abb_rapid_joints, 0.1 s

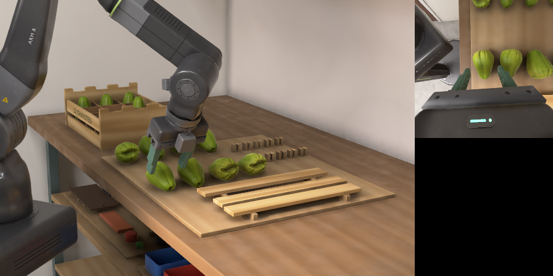R joints 70 30 96 25 73 -136, 212 -322 67, 28 40 -87, 82 -58 0, 64. Torso joints 381. Camera -1004 -939 505, 88 38 -27, 40 -92 1
MoveAbsJ [69.6,29.9,96.5,24.9,72.6,-135.9], vmax, fine, tool0;
g_MoveTo 63.7;
Set_torso [381.0];

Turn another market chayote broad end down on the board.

MoveAbsJ [70.7,34.3,96.5,28.7,72.7,-139.9], vmax, fine, tool0;
